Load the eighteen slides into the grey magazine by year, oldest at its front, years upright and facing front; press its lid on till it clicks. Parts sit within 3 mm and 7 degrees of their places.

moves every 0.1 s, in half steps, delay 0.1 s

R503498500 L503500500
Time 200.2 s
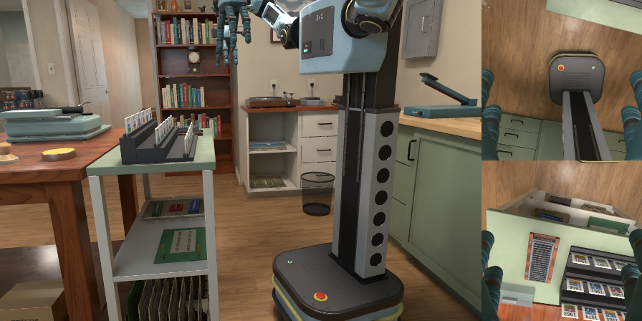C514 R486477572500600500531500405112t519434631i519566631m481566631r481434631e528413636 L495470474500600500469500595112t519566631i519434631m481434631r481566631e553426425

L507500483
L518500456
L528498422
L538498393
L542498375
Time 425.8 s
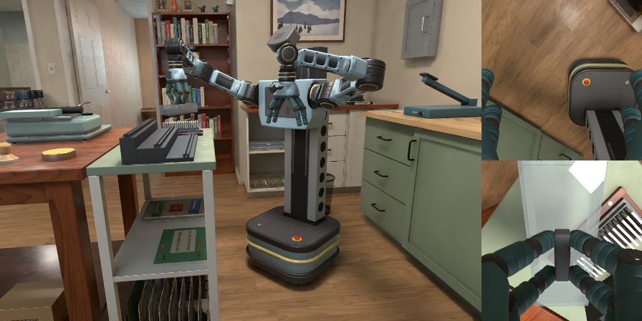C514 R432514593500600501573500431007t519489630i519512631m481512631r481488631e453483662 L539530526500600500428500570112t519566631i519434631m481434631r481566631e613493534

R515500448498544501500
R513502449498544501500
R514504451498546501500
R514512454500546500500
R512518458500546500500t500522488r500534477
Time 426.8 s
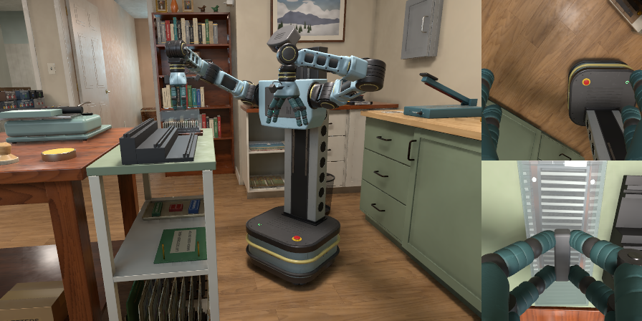C514 R437519574500600500513501401007t519489630i519512631m481512631r481489631e461484644 L539530526500600500428500570112t519566631i519434631m481434631r481566631e613493534

hold
hold
hold
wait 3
R502500506
hold
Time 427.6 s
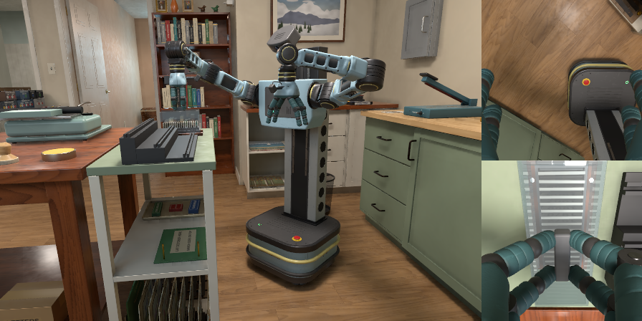C514 R437519574500600501511501401007t519489630i519512631m481512631r481489631e461484644 L539530526500600500428500570112t519566631i519434631m481434631r481566631e613493534

hold
R502498503
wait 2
R501508502497500500500
R501518502496498501500
R501528504
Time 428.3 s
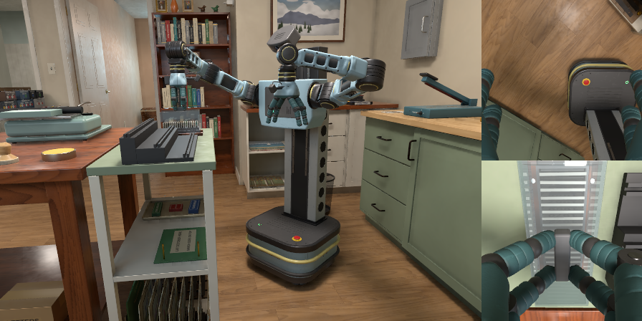C514 R437519575500600500511500401007t519489630i519512631m481512631r481489631e461484645 L539530526500600500428500570112t519566631i519434631m481434631r481566631e613493534

R501532504
R502532503
R502528503t500521489i500464476
R500522503
R500516503
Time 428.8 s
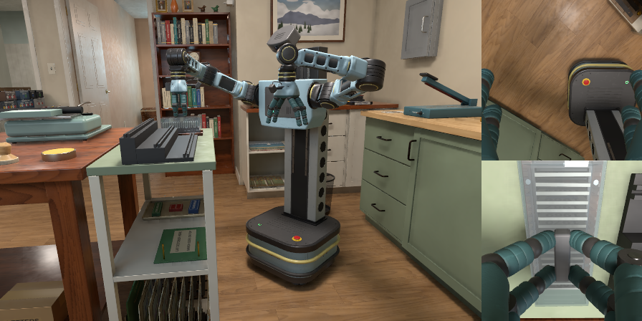C514 R437526575499600499512499401007t519489630i519512631m481512631r481489631e458486648 L539530526500600500428500570112t519566631i519434631m481434631r481566631e613493534

hold
hold
hold
hold
hold
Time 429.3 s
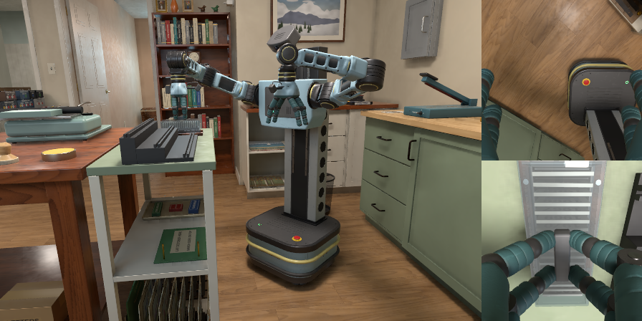C514 R437529575499600499512499401007t519489630i519512631m481512631r481489631e457487648 L539530526500600500428500570112t519566631i519434631m481434631r481566631e613493534

R502504503
R502512503
R502516503
R501522502
R500528503
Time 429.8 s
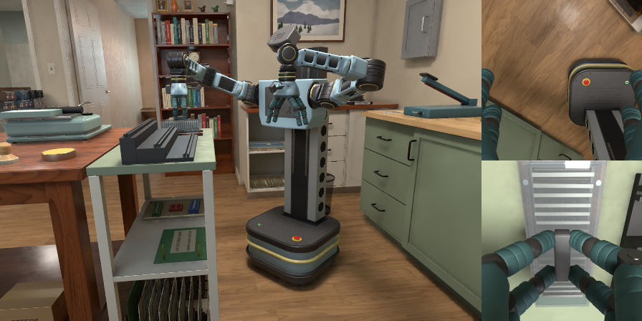C514 R437529575499600498512498401007t519489630i519512631m481512631r481489631e457487649 L539530526500600500428500570112t519566631i519434631m481434631r481566631e613493534

R500532503t500523487i500465477
hold
hold
hold
R501528502
R501514502
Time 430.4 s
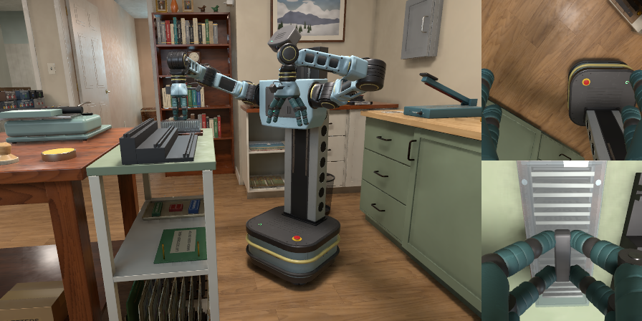C514 R437529575499600497512498401007t519489630i519512630m481512631r481489630e456488649 L539530527500600500428500570112t519566631i519434631m481434631r481566631e613493534

R501500502
R501496502
hold
hold
hold
hold
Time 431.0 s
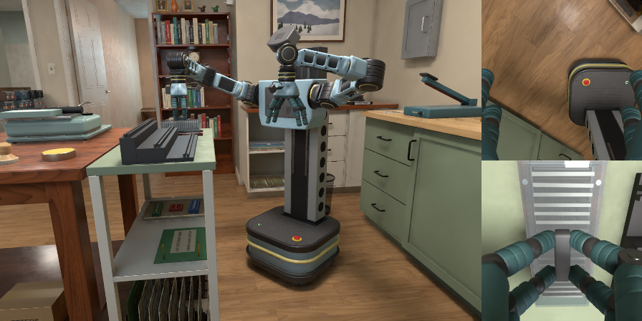C514 R437529575499600499512499401007t519489630i519512631m481512631r481489630e457488649 L539530526500600500428500570112t519566631i519434631m481434631r481566631e613493534

Rt500518491i500472484m500472484r500527484
R502496503t500506498i500490496m500490496r500510496
Rt500499500i500501500m500501500r500499500
R502492503t500497500i500503500m500503500r500497500
R502474503t500495500i500505500m500505500r500496500
R502454503t500482500i500517499m500518499r500482499
R507428503t500471501i500527500m500528500r500471500
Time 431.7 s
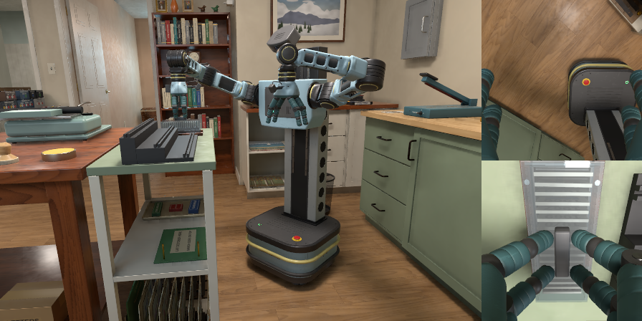C514 R437526575499600499512499401017t519484630i519517631m481517631r481484631e457487648 L539530526500600500428500570112t519566631i519434631m481434631r481566631e613493534

R514412502r500475500
R528404505t500486500
R543408506
R560418509e538450495
R571430511m500501500e537444508
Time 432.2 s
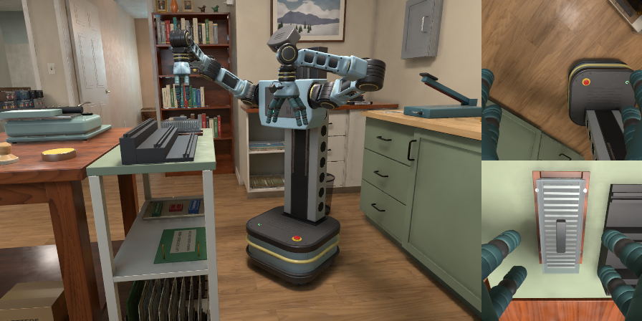C514 R443507575499600498512499401069t519457631i519542631m481543631r481458631e463480645 L539530526500600500428500570112t519566631i519434631m481434631r481566631e613493534

R567446512e535448512
R554462511e527460510
R532480507
hold
R504498502
